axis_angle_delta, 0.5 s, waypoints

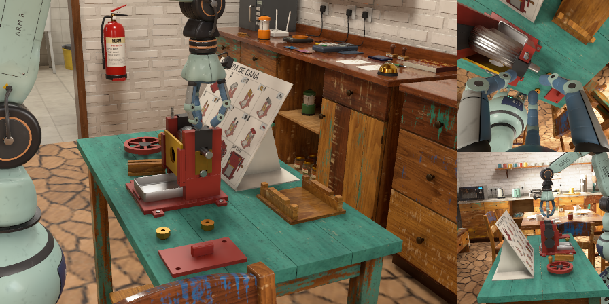R 377 57 212, 2 -1 -100, 1 -100 1, 38, tips 0 -39 147, 18 10 147, -18 11 147. Base. Camera -23 -994 540, 38 86 -34, 92 -39 2

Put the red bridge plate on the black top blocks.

position: -5.1 -14.0 -4.6; rotation: 0.55 0.84 -0.01 1.0; gripper: 3.9; thumb: 0.0 0.0 0.0; index: 0.0 0.0 0.0; middle: -0.1 0.0 0.0
base: 0.0 0.0 0.0
